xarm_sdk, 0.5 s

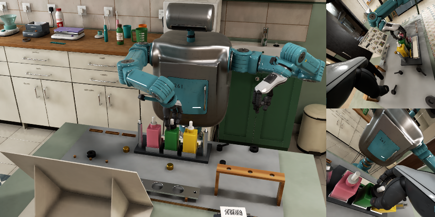R 486 0 156, 1 1 -100, -96 27 -1, 42, tips 15 18 124, 24 76 125, 6 75 125. L 464 330 254, 0 0 -100, -71 71 0, 11, tips 15 -28 124, 15 -65 126, 6 -43 74. Base. Camera 1622 247 834, -86 -21 -46, -24 97 0
right.set_servo_cartesian([486.0, 0.3, 156.1, -179.3, 0.7, -105.8])
right.set_gripper_position(372)
right.move_thumb(15.2, 18.4, 124.1)
right.move_index(24.1, 75.8, 125.1)
right.move_middle(6.2, 75.2, 124.8)
left.set_servo_cartesian([464.2, 330.0, 254.3, -179.9, 0.0, -135.1])
left.set_gripper_position(96)
left.move_thumb(14.9, -28.5, 123.9)
left.move_index(15.4, -65.2, 125.8)
left.move_middle(6.2, -43.4, 74.1)
base.move(0.0, 0.0, 0.0)

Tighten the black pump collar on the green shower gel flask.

right.set_servo_cartesian([487.1, -0.5, 155.9, -179.0, 0.4, -106.3])
right.set_gripper_position(269)
right.move_thumb(15.2, 23.9, 124.1)
right.move_index(23.6, 71.5, 125.1)
right.move_middle(6.2, 70.2, 124.8)
left.set_servo_cartesian([464.6, 330.1, 254.1, -179.9, 0.0, -135.1])
left.set_gripper_position(92)
left.move_thumb(14.9, -28.6, 123.9)
left.move_index(15.3, -64.9, 125.7)
left.move_middle(6.2, -43.5, 74.2)
